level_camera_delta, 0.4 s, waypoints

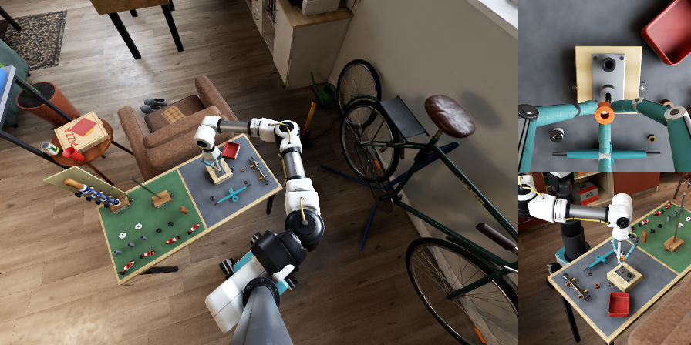R -241 1033 509, 0 100 0, 100 0 3, 19, tips 0 -16 198, 13 8 199, -14 8 199. Camera 1166, 0 91 42, 100 0 0

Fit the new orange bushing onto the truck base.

R505501504500500499485t500517494i477485489m525487489
